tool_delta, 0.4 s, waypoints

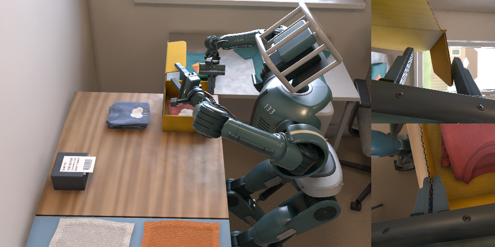R 146 1154 1538, 0 86 -50, -100 0 1, 3. L -7 949 1373, -51 -10 86, 19 -98 0, 60. Base. Camera 1220, 2 66 75, 100 -3 0

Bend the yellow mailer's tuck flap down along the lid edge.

R500500500500500500501 L499505500505500491499 B500500500
